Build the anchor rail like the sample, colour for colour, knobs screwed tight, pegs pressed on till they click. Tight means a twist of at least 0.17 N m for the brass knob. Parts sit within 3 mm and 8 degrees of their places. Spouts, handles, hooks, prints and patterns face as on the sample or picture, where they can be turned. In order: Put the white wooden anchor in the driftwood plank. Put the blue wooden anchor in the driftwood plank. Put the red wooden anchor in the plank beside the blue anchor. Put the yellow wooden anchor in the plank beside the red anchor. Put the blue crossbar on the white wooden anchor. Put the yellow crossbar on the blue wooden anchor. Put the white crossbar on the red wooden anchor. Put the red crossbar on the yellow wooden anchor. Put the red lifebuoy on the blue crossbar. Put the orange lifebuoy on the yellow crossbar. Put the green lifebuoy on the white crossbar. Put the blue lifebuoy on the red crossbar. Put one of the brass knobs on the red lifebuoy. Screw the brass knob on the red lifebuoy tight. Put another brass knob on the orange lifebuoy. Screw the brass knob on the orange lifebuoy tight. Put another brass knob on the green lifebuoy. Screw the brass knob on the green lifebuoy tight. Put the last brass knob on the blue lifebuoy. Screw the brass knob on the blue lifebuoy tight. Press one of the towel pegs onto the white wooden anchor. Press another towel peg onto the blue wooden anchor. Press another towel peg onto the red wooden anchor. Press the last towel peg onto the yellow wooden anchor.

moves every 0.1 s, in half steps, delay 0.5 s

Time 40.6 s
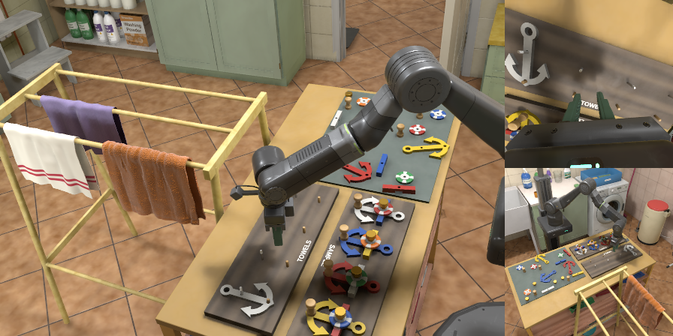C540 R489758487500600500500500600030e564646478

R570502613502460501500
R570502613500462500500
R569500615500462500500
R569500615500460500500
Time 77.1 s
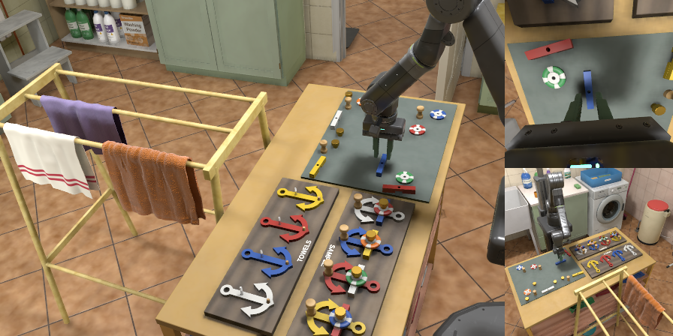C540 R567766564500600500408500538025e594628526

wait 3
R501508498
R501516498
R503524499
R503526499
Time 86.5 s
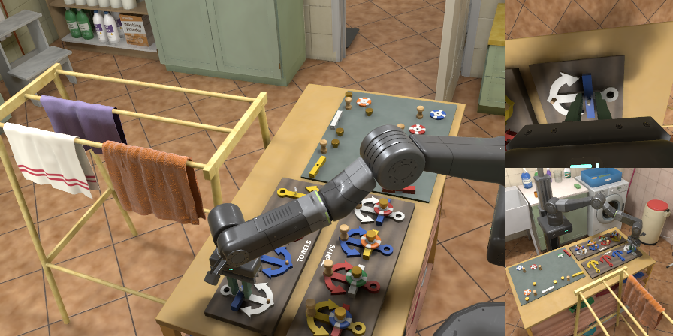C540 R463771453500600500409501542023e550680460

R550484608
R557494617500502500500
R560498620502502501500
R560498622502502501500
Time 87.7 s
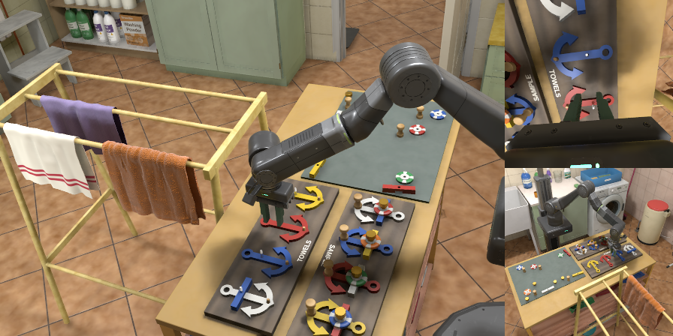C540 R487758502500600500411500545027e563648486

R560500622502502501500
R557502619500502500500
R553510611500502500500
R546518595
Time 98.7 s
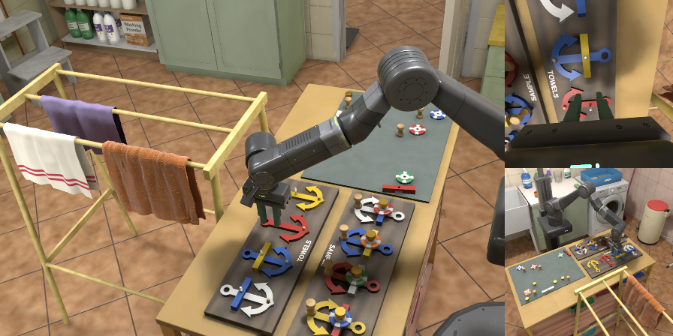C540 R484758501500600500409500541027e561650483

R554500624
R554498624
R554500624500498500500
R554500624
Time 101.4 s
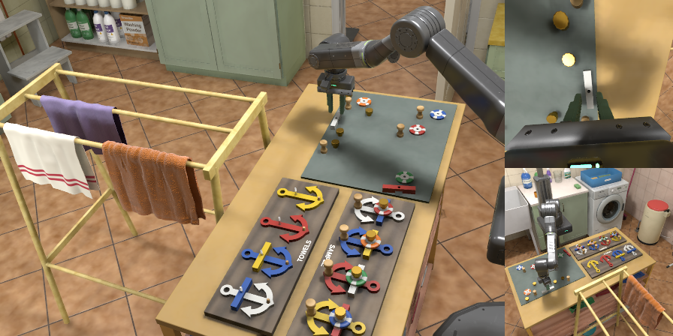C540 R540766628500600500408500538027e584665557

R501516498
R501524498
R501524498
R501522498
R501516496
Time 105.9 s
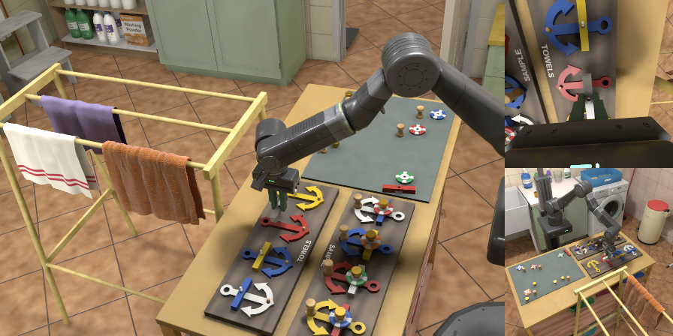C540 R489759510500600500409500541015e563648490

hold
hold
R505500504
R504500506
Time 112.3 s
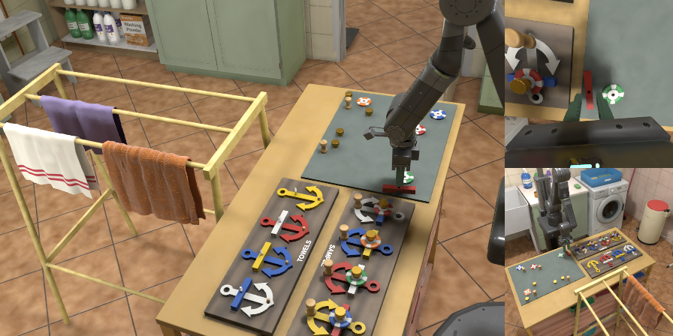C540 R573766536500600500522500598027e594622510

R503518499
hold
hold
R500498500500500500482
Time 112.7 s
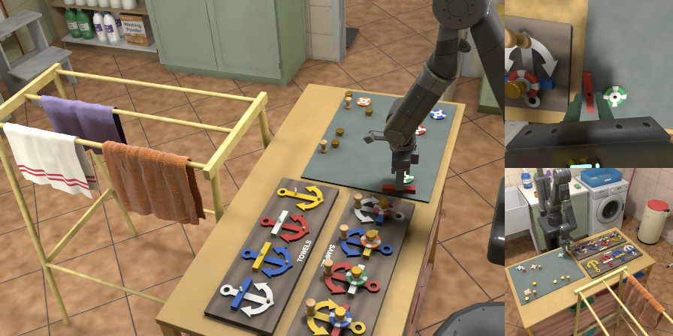C540 R573770536500600500523500597027e592624511

hold
R503500499
hold
hold
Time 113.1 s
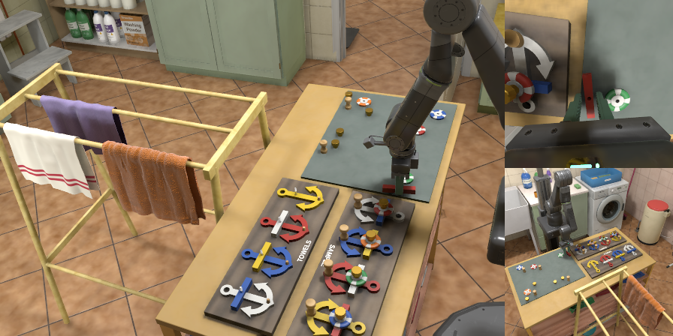C540 R573774536500600500523500597027e588627512

hold
hold
R500500500502500501504
hold
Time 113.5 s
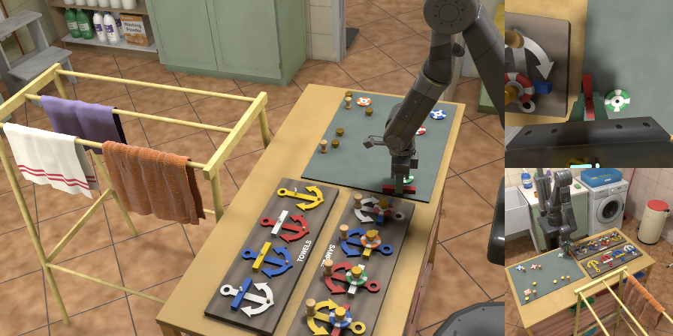C540 R573774536500600500523500597015e588627513

hold
hold
hold
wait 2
R503484499
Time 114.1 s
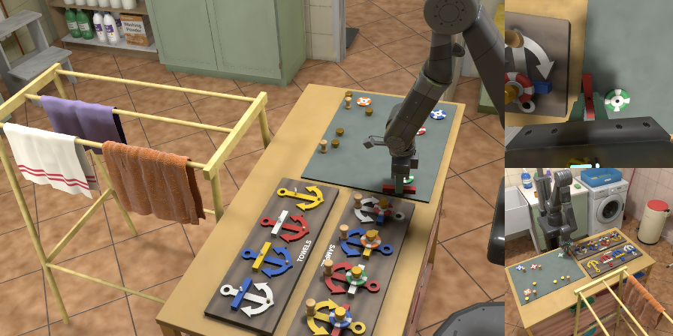C540 R573774536500600500523500597015e588627512

R503464499
R498438499500498500500
R489422500500494500500
R464424499500478500500
R434438498498462499500
R402460498498446499500
R380480498500436500500
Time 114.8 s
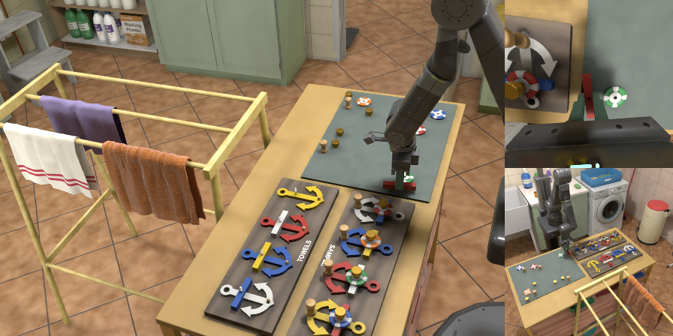C540 R573769536500600500523500597015e591624511

R371494499500432500500
R370498498499430502500
R372500497499430502500
R374500498501430503500
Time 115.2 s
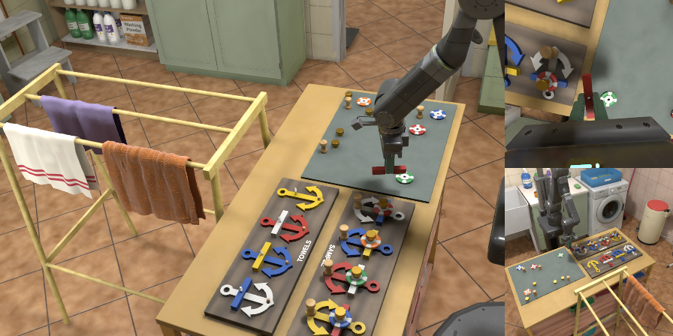C540 R563754536500600500502500600015e601617505

R376502499501430503500
R380506498499432502500
R402516498499444502500
R428528498499460502500
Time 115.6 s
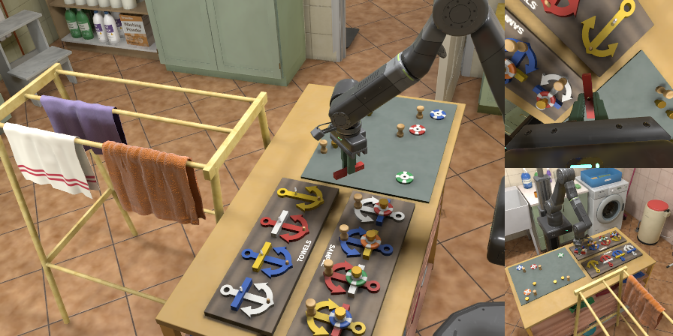C540 R535752537501600499452501588015e589624504

R461536500501478503500
R489538500
R502528501
R504516500500500500500
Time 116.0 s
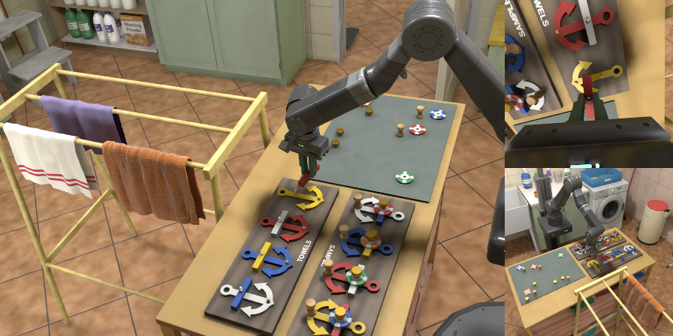C540 R508754537501600500416501554015e575636504

R502506501
hold
hold
hold
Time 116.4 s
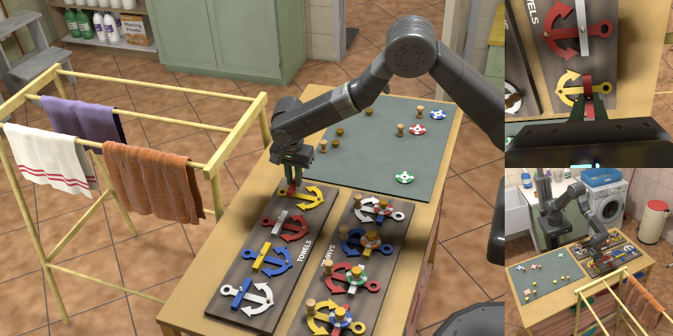C540 R501761537500600500409500541015e567645505

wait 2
R502500501
R502502501
R502504501
R503506499
R503508499
R503510499
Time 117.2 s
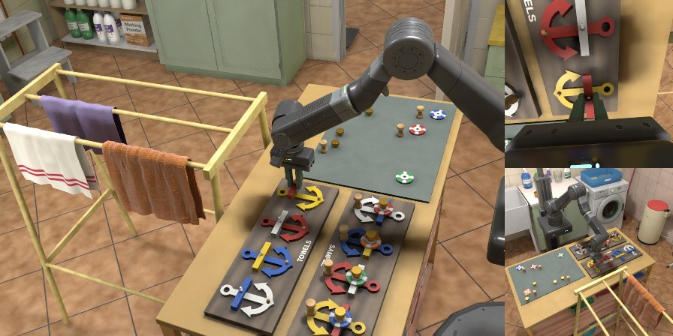C540 R501763537500600500409500541015e566646505

R502508501
R502508501
R502508501
R503508499
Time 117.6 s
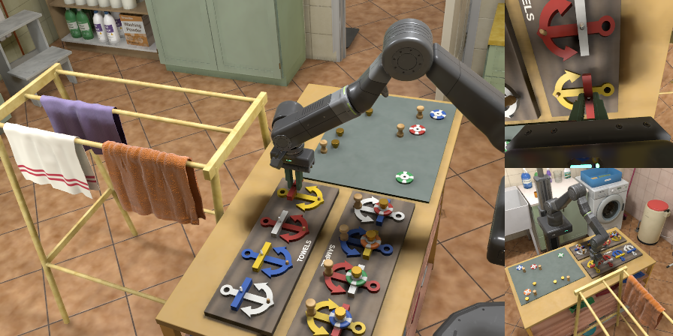C540 R501764537500600500409500541015e566647505

R503508499
R502508501
R502508501
R502508501
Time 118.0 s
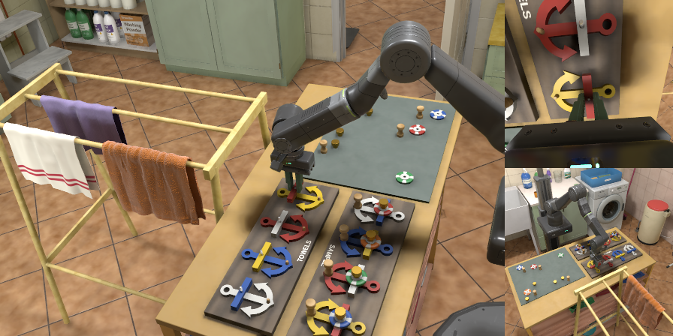C540 R501767537500600500409500541015e565648505

R503508499
R503508499500500500510
R503504499500500500508
hold
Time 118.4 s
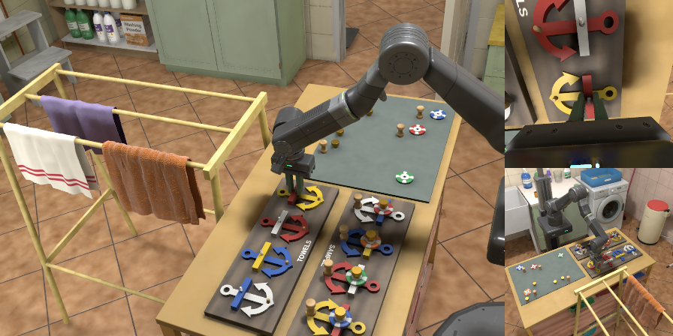C540 R501769537500600500409500541015e564649506

hold
hold
hold
R502498501
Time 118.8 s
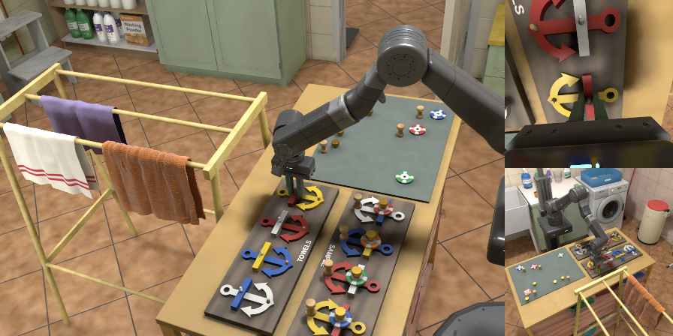C540 R501771537500600500409500541015e563650506

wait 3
R502482501
R502464501
R506448502
R514442508500502500539
R537448525500508500500
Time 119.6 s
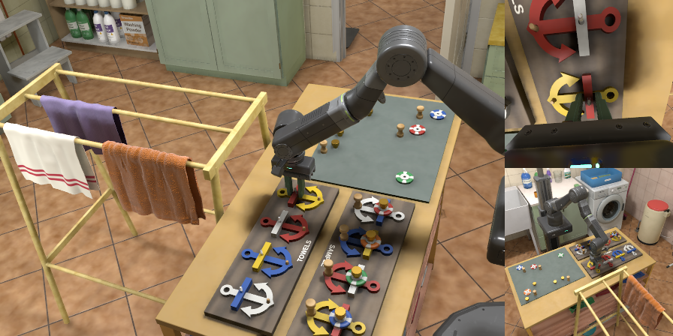C540 R501771537500600500409500541023e563650506

R564462544500516500500
R588478560500520500500
R602488570500522500500
R607496572500524500500
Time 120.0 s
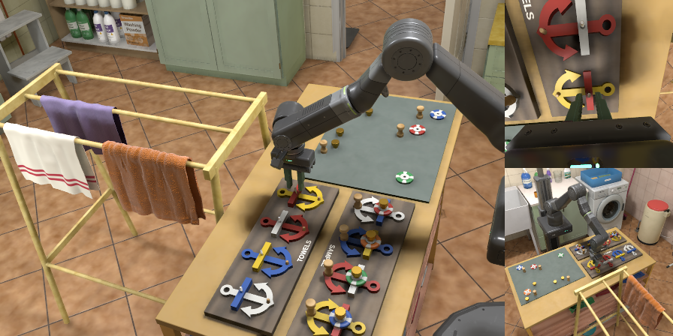C540 R501763537500600500409500541023e566647505

R607498572500524500500
R607500572500524500500
R607498572501524498500
R607498572501524498500
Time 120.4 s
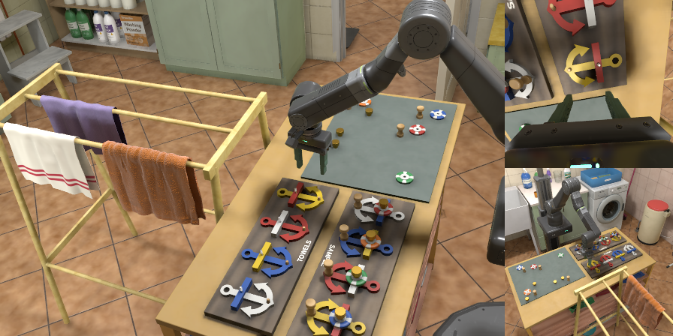C540 R516756547500600500414500552062e575637509

R607498572500524500500
R607500572500524500500
R607500572501524498500
R605500571501524498500
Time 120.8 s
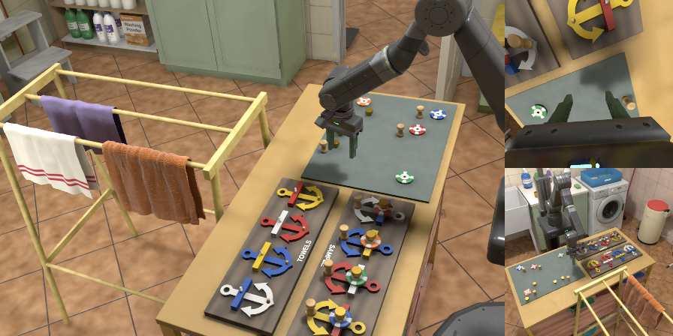C540 R539756563499600500425500566062e586631518

R605498571501524498500
R605498571501522498500
R604500569500522500500
R597506564502522501500
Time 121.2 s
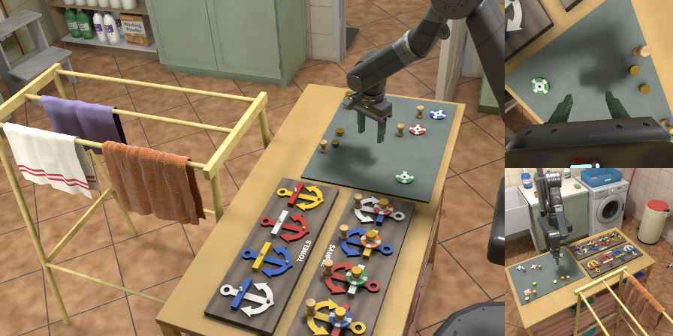C540 R563756578499600500438500579062e597627528

R583514556503520499500
R555524536501512498500
R528530515501506498500
R509522504
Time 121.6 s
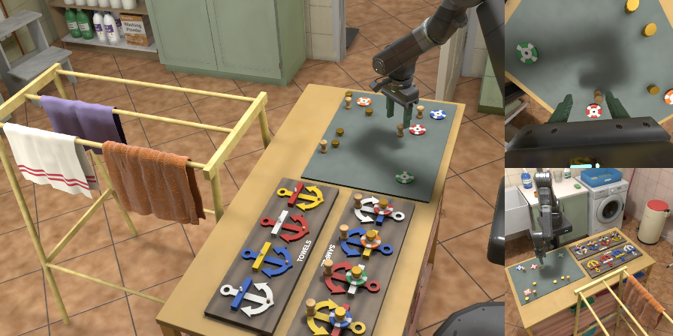C540 R586756594500600499453501588062e607626537

R503512499
R501504498
hold
hold
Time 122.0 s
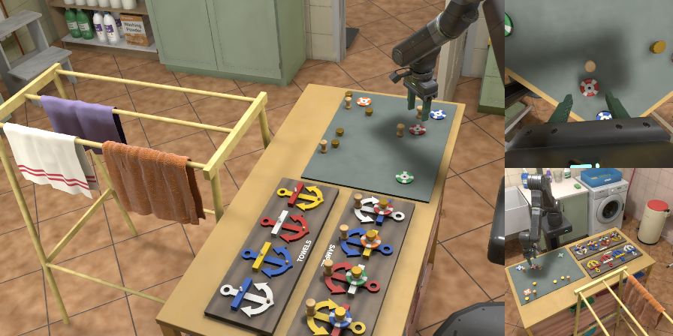C540 R601760604500600499464500593062e615629547

hold
hold
R501498496
hold
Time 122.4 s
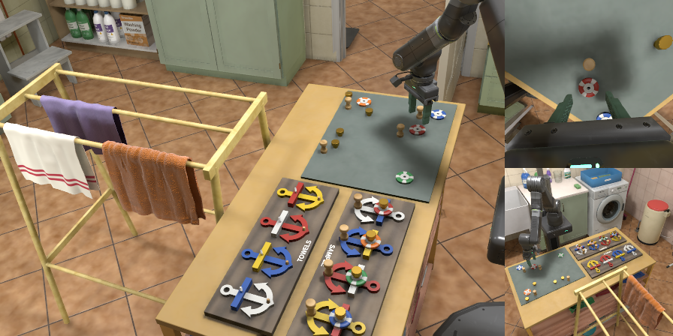C540 R602763604500600500465500594062e614631549

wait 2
R499512497
R499530497
R501544498
R501548496
R501542496
R501528496
R501514498
hold
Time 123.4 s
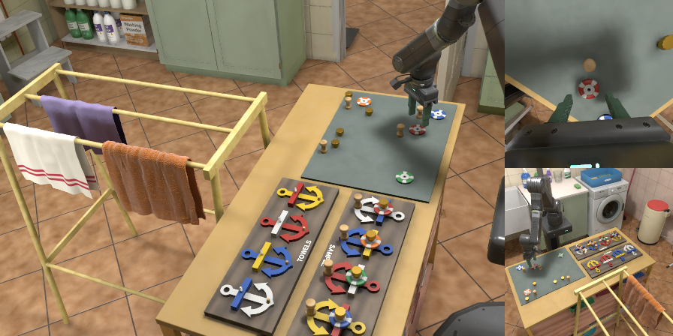C540 R601766604500600500465500594062e613633550

R501498498
R501498498500500500483
hold
hold
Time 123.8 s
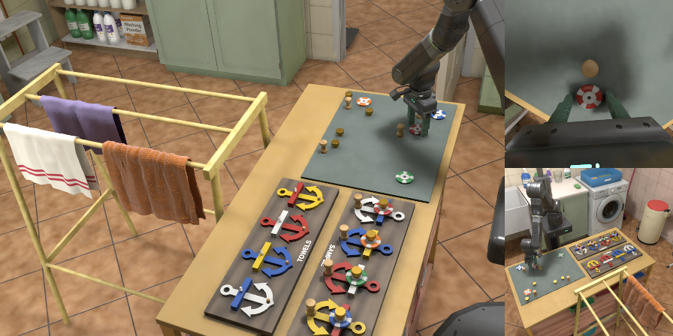C540 R601775604500600500465500594062e611638555

R501498496
hold
hold
hold
hold
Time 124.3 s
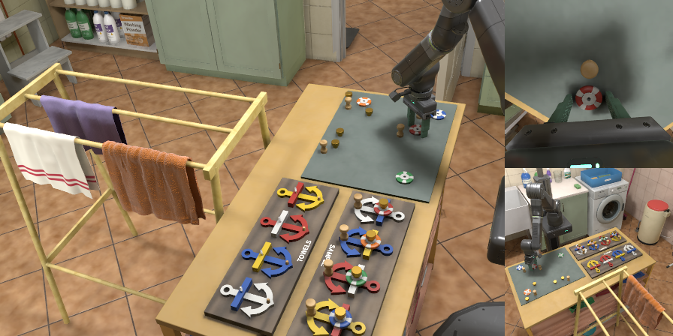C540 R601776604500600500465500594062e610639555

R501482498
R501462498
R501436498
R498422493
R483424476
R464440456
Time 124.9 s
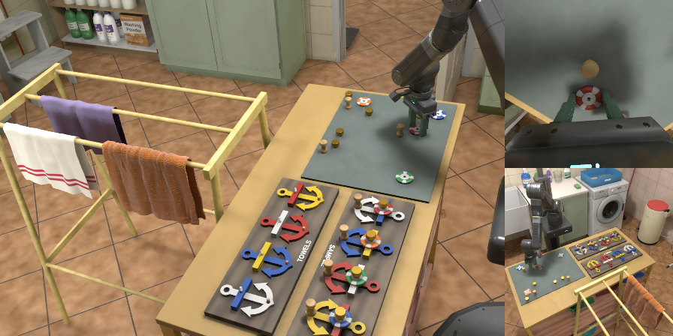C540 R601775604500600500465500594049e610639555

R439460431500502500500
R423478412
R416490403
R415496400499502502500
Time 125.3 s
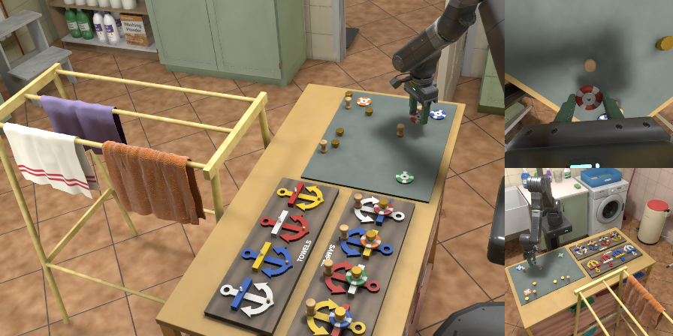C540 R601762603500600500465500594049e614631549

R415500398
R413500399499502502500
R413498399
R415498400500502500500
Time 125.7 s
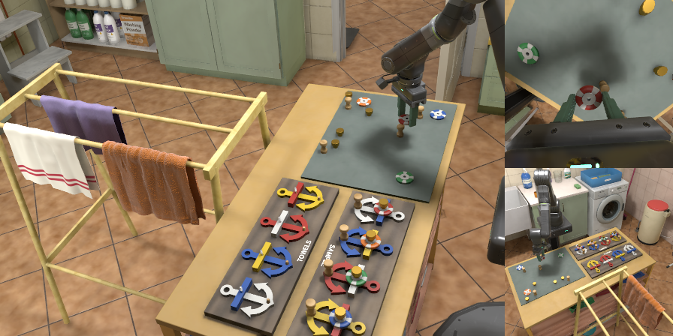C540 R587754588501600500466500594049e611624536

R415498400
R414500402497502501500
R412498401
R414498402499502502500
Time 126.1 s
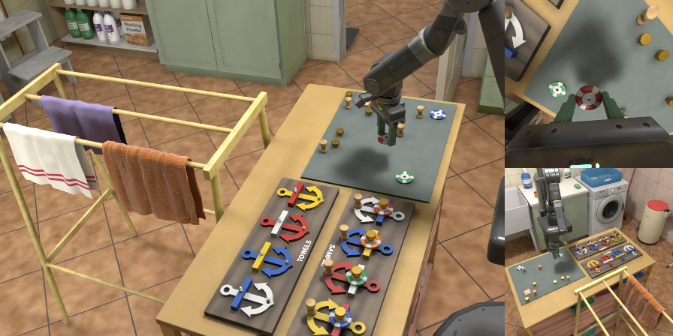C540 R567754567500600500467500594049e602622524

R415498400
R415500400499502502500
R414500402
R414500402498502499500
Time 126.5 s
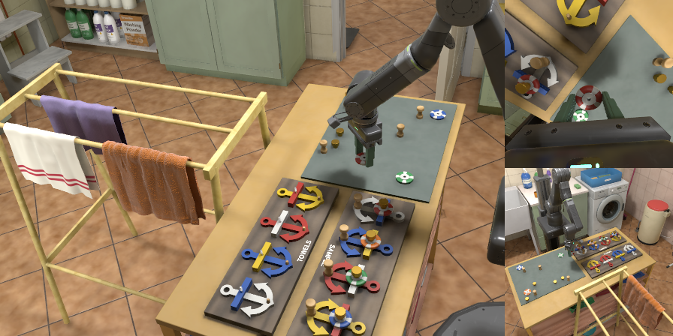C540 R548754546500600500468500595049e594623511

R414498402
R414498402499502502500
R416498403499504502500
R416498403
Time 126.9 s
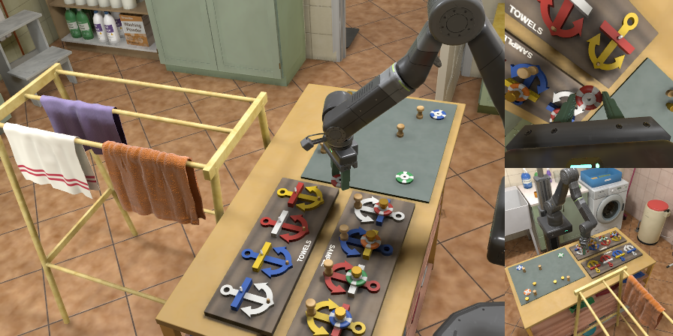C540 R529754525500600501469499595049e585625499

R416500403
R416500403499502502500
R415498404
R415498404
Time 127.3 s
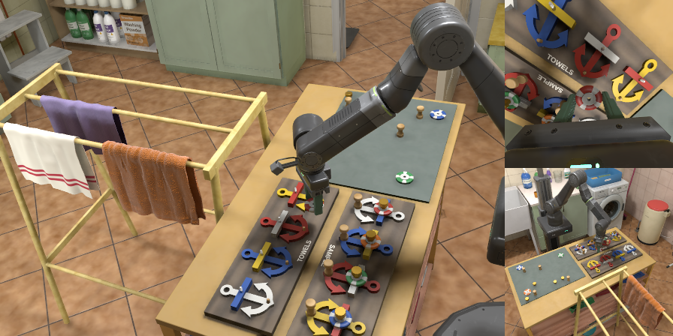C540 R510754504500600500471500596049e577632488

R416498403499502502500
R418502403
R425510413
R434518427
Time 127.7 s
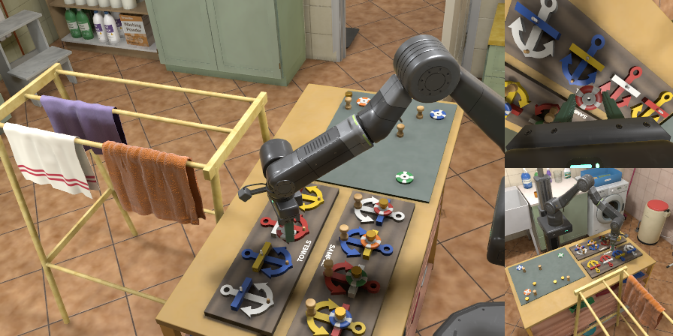C540 R490754483500600500473500596049e568642477

R456528453497502501500
R479534477
R496526494
R501514498
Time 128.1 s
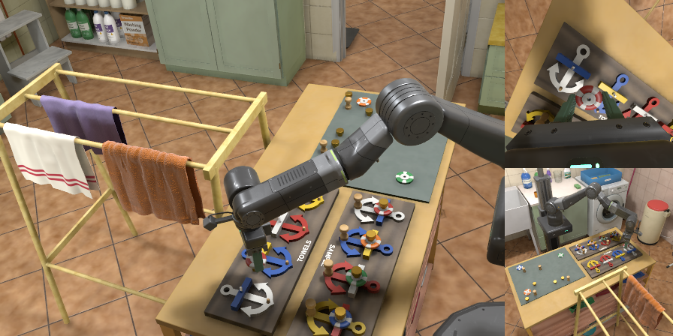C540 R472755462500600501474500596049e558658466

hold
hold
hold
hold
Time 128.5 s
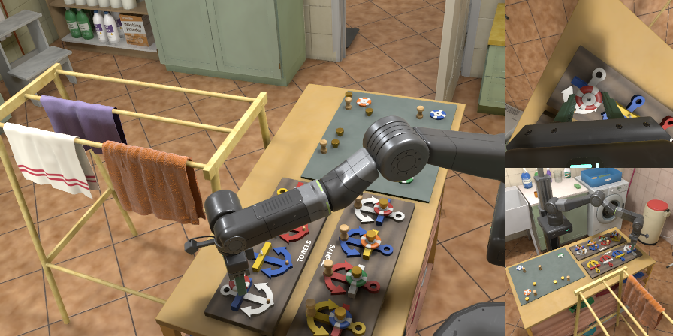C540 R463762453500600500475500597049e552674460

hold
R505498504
hold
R505496504
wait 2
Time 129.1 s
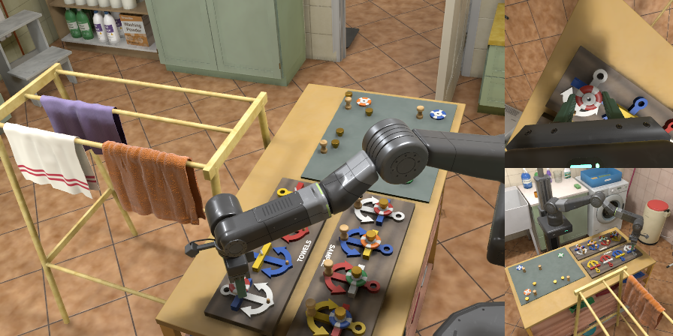C540 R463763453500600500475500597049e551676460

R502498501
hold
R502500501
R504502501502500501500
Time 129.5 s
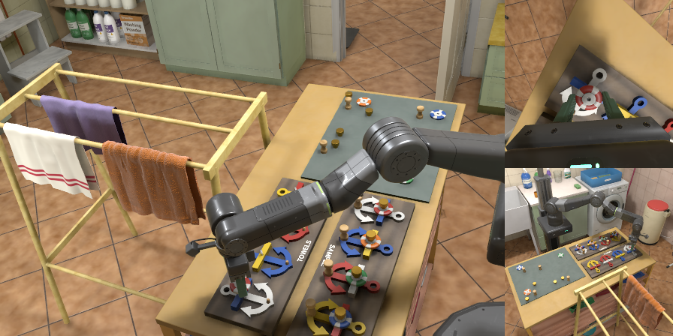C540 R463763453500600500475500597049e552675460

R504506501
R502508501
R502508501
R502506501
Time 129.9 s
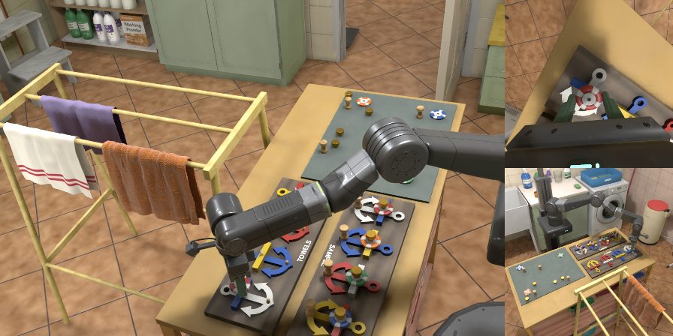C540 R463763453500600500475500597049e551675460

R504508501
R504508501
R504508501
R502508501
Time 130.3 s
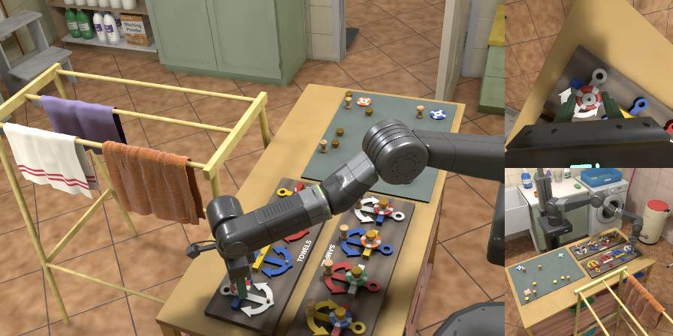C540 R463765453500600500475500597049e551676460

R502508501
R502504501500500500510
R504500501500500500509
hold
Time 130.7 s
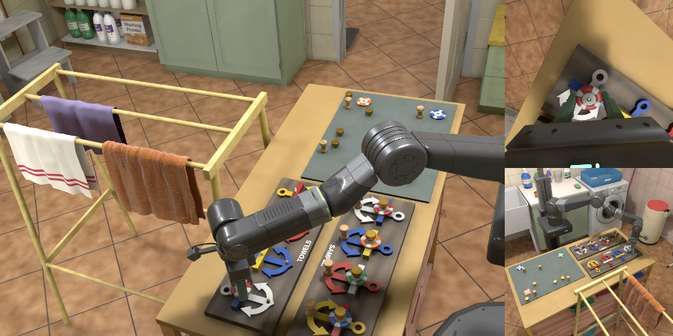C540 R463767453500600500475500597049e551677460

hold
hold
hold
hold
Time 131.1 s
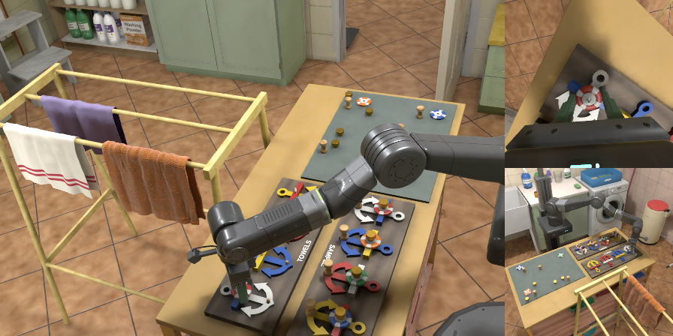C540 R463769453500600500475500597049e551678459

hold
R502480501
R504462501
R510448513
R518446531500502500504
R533454564500506500500
